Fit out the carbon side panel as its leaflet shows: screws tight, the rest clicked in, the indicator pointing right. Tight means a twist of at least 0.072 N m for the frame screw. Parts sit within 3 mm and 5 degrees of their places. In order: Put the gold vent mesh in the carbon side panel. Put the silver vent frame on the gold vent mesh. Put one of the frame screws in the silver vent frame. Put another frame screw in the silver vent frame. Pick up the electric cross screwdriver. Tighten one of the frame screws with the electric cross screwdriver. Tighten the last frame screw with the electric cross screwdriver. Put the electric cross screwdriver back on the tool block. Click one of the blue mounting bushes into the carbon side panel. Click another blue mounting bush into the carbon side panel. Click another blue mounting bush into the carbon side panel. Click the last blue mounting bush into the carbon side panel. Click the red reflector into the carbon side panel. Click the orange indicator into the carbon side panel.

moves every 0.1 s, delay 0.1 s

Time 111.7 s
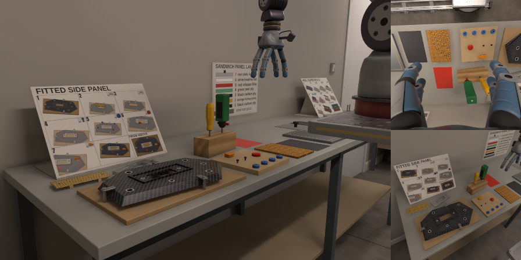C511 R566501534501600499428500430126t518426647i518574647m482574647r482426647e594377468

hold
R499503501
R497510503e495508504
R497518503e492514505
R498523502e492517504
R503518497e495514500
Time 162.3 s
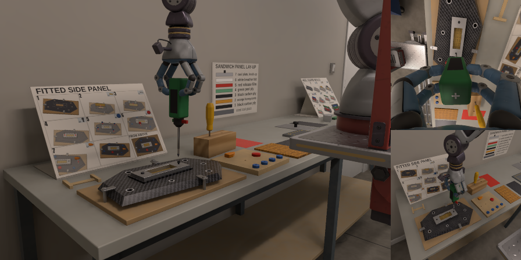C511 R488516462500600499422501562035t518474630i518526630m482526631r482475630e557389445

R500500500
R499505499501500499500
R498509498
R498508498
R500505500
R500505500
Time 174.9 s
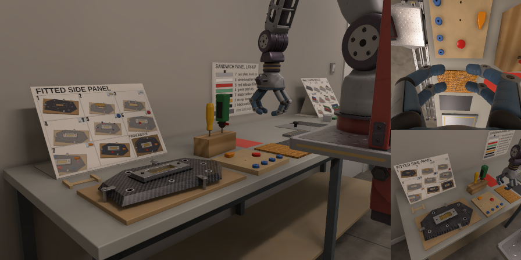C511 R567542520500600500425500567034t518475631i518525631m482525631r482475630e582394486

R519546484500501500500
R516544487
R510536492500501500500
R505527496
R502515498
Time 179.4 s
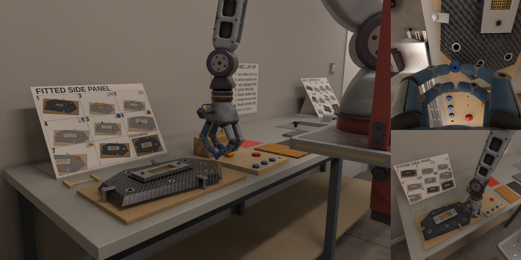C511 R515557460500600500429500571015t519484631i518515631m482510629r482489629e539403453

R491506492
hold
R500500500i500495497m500501500
R500500500
R500501500t500503499i500495498m500501501
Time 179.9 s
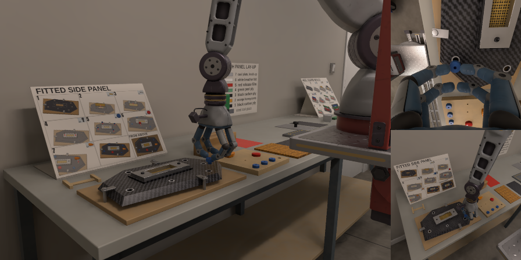C511 R512558458500600500429500571015t519484632i518515631m482509629r482490629e537404452

R499507500t500503498
R499513500t500504498i500494497
R499514500
R500511500t500503498i500495497
R500508500i500495498
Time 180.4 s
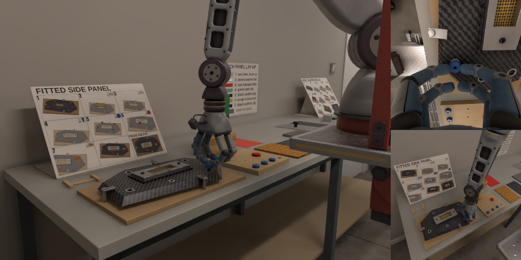C511 R512564458500600500429500571015t519484632i518515631m482510630r482490629e532409453

R500506500r500499501
R499507500
R499508500
R500509500t500504499i500494498m500498499r500501499
R500511500t500506499i500491497m500495497r500505497
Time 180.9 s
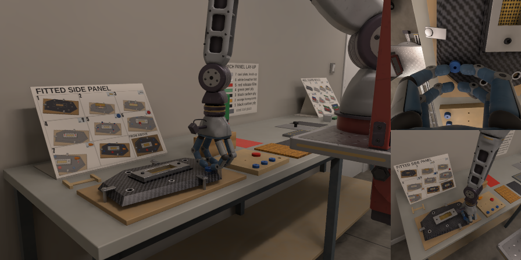C511 R512566458499600500429500571016t519483629i518515630m482510630r482489630e531410454

R500511500t500507499i500490497
R500509500i500491498m500498499r500503499
R500505500t500506500
R500500500i500490498m500499500
R500497500r500501499
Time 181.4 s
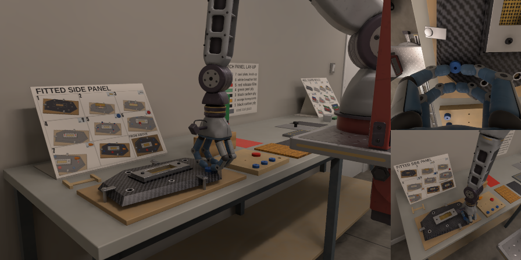C511 R512566458499600499429500571016t519484630i518516630m482507628r482493628e531410454

R500496500i500491497m500501500r500499500
R500497500
Ri500491495m500499500r500501500
R500498500m500499500r500501500
Rt500504497i500493496m500501500r500499500
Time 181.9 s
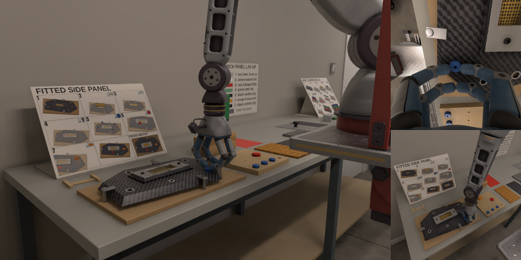C511 R512565458500600500429500571015t519484632i518515632m482507628r482492628e531410453

Rt500503498i500495498m500501501
Rt500501499i500498499m500501500r500499500
R500500500t500499500i500501500r500501500
Rr500499500
Rt500498500i500502500m500501500
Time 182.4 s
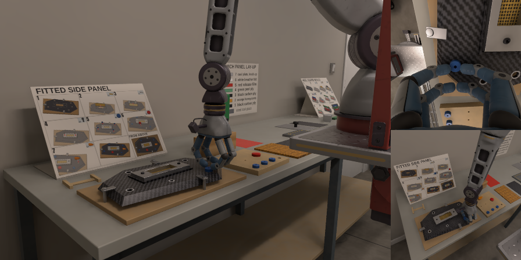C511 R512565458500600500429500571016t519484632i518516632m482508628r482492628e531410453

R500498500t500498500i500503500m500506501r500494501
R500494501t500495499i500505499m500510501r500491501
R505487504t500493500i500508499m500513502r500488502
R511483509t500493500i500508499m500512501r500489501
R522485518t500496500i500505500m500508501r500492501
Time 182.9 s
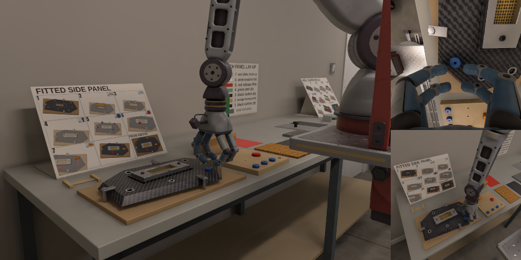C511 R514560460500600500429500571031t519476631i518523631m482520630r482480630e536406454

R532491527500499500500
R539495533
R541497535
R543499536501499499500
R543501536
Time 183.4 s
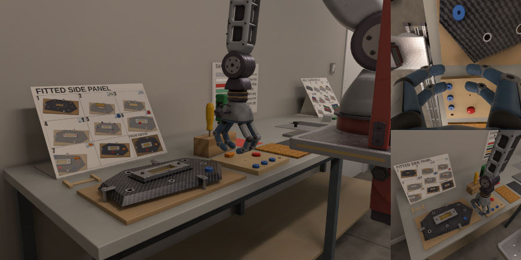C511 R534557476500600500428500570035t519475631i518525631m482524630r482475630e548401469

R542501536
R542500536500499500500
R542500536
R541502536500499500500
R537507534
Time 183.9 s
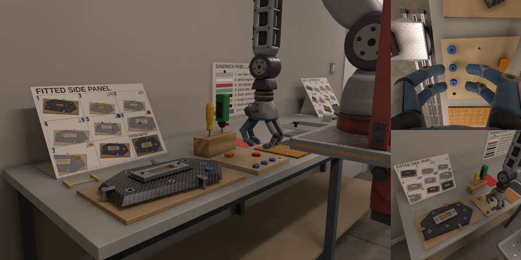C511 R556559494500600500427500568035t519475631i518525631m482524630r482475630e563402487

R531512530500499499500
R520516521
R511517512
R504511506
hold
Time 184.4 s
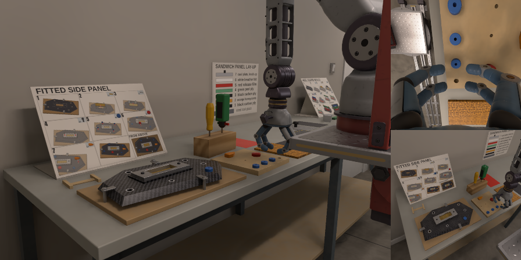C511 R566567504500600500426500568035t519475631i518525631m482524630r482475630e569409500

R500500499
hold
hold
R500507500t500503499i500498499m500499500r500502500
R500514500
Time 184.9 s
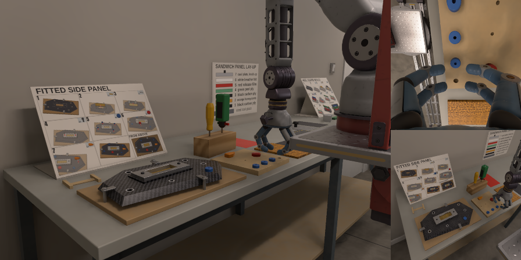C511 R566567503500600500426500568034t519475631i518525631m482524630r482476630e568410501

R500515500t500502500
R500510500i500499500m500499500
R500505500
hold
hold
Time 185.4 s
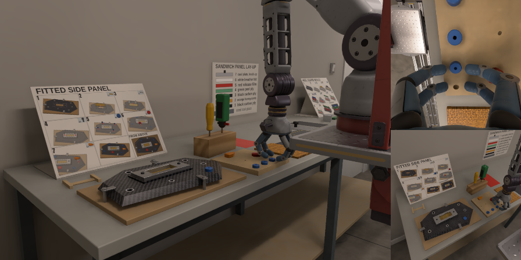C511 R566572503500600500427500568030t519477631i518523630m482523630r482477630e566415504

hold
Rt500503500i500497500m500497500r500503500
Rt500506500i500493500m500493500r500505500
Rt500509500i500490500m500495500
Rt500503500i500495500m500495500r500505500
Rt500502500i500495500m500495500r500505500
Rt500496499i500500499r500505500
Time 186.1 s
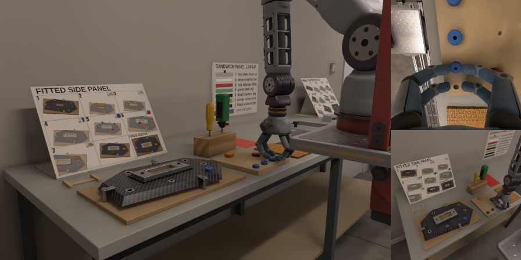C511 R566572503500600500427500568017t519483631i518517631m482517630r482483630e566414504

Rt500501498i500495497m500497498r500503498
Ri500495497m500498498r500502498
R500498500t500504499i500493498m500497498r500503498
R500493500t500504499m500497499
R499485499t500505498i500492497m500496499r500503499
